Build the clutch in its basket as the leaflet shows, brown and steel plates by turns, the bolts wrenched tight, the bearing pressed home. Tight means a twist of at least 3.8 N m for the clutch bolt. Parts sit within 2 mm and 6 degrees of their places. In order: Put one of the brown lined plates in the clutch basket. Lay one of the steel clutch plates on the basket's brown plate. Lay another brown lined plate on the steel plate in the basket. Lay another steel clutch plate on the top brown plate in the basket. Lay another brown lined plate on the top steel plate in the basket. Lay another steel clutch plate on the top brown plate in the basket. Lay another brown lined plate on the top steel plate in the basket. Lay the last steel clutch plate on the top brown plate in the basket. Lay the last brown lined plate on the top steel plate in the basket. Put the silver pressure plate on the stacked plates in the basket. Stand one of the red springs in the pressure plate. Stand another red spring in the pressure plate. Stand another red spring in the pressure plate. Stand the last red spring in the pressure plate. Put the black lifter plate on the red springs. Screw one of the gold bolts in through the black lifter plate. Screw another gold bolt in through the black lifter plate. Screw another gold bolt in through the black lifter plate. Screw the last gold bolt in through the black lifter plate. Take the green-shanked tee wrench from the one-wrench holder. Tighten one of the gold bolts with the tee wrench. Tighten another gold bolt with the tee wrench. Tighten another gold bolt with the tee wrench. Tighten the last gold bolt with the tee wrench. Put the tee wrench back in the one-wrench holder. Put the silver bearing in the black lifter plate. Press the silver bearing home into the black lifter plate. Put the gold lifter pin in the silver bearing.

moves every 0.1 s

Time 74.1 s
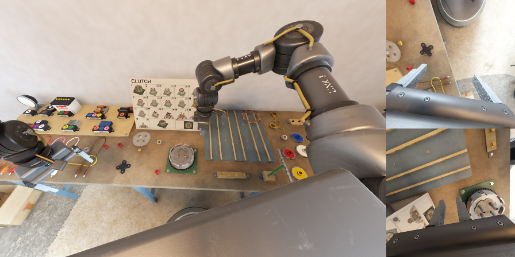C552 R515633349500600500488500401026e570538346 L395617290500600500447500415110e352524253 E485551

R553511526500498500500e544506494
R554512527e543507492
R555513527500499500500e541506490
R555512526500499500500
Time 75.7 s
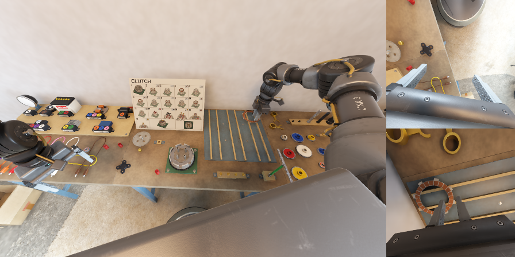C552 R597651390500600499496499400026e608553336 L395617290500600500447500415110e353524253 E485551

R499500499501500500500
R499500500 L500500499
R500501500
R500506500
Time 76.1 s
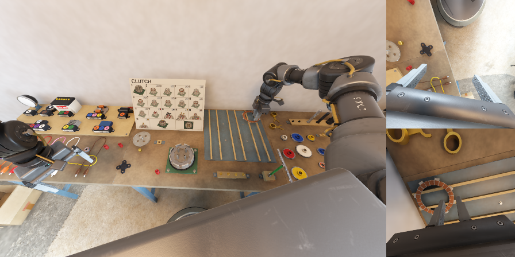C552 R597651390500600500496500400026e608553336 L395617290500600500447500415110e353524254 E485551

R499512499
R499516499
R499517500
R500515500
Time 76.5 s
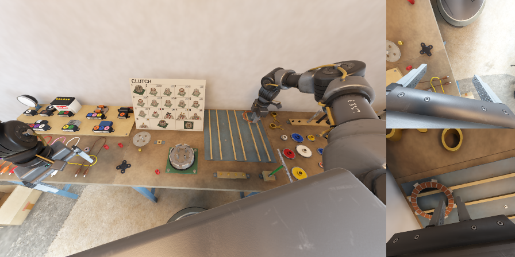C552 R597658390500600500496500400026e607557337 L395617290500600500447500415110e353524253 E485551

R500511500500500500481
R501506499 L500500500
hold
hold
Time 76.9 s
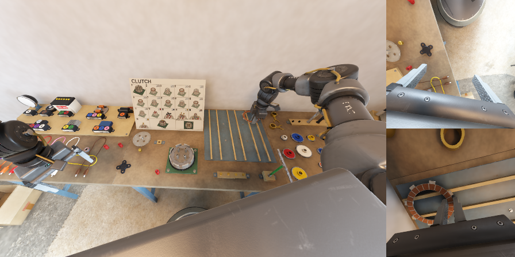C552 R597661390500600500496500400013e606560337 L395617290500600500447500415110e353524254 E485551

R500499500
R499491499
R496482497
R484478488500498500500
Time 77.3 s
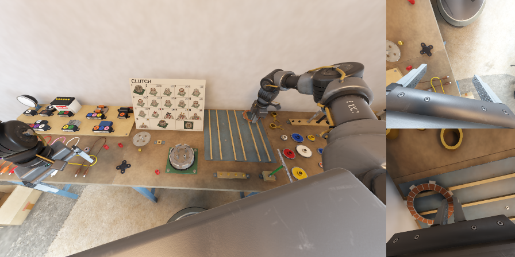C552 R596657389500600500496500400013e608557336 L395617290500600500447500415110e353524253 E485551

R470479478500497500500
R460483471500496500500
R455488468499495500500e503488499
R453491467499495500500e497491502
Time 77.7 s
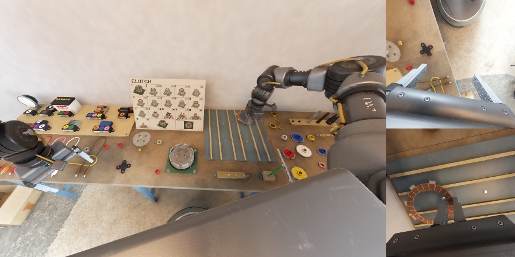C552 R581650378501600500502500400013e611551334 L395618290500600500447500415110e353524254 E485551

R452491466499495500500e494494504
R452491465500495500500e490495506
R452490466500495500500e484495509
R452491466499495501500e479494511
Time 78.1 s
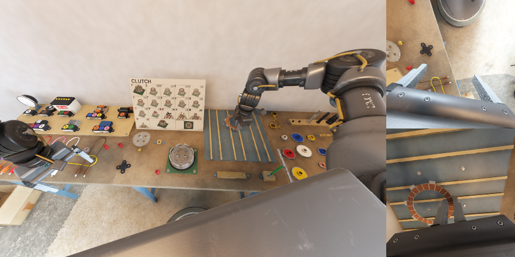C552 R560646363501600501510501400013e607549337 L395617290500600500447500415110e353524254 E485551

R452491466499495501500 L500500500
R452490466499495500500
R452491466499495500500
R452491466500494500500
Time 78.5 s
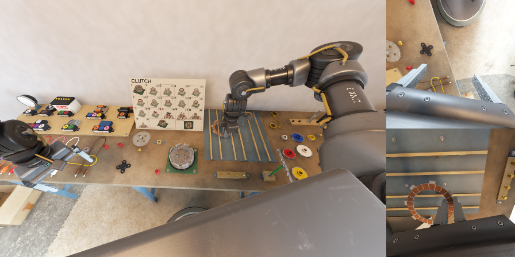C552 R540641348500600500517500401013e594547342 L395617290500600500447500415110e353523253 E485551

R453491466500495500500e454493513
R453491466499495500500e450492511
R452490466499495500500e448493509
R452490466500495501500e443485504
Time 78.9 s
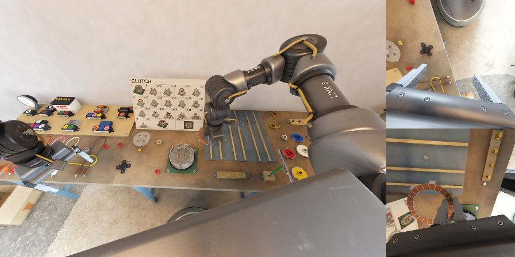C552 R519638334501600500525500403013e572544347 L395617290500600500447500415110e353524254 E485551

R452490466500495501500e438480499
R453491466500495500500e439486496
R454491466500495500500e444493494
R461499471499496500500e450501491
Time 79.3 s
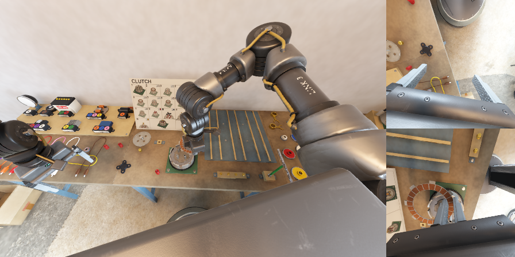C552 R499634319501600500532500405013e546538346 L395618290500600500447500415110e353524254 E485551

R469507478499496500500
R482516487
R493522495
R500522500
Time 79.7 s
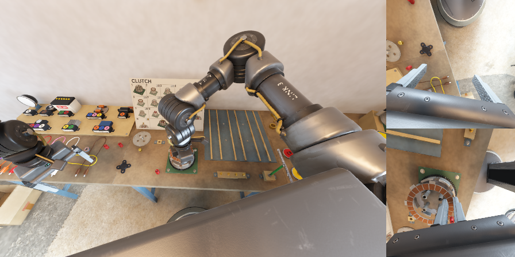C552 R490640313501600499535499406013e534543344 L395617290500600500447500415110e353524254 E485551

R500518501
R500510500
hold
hold
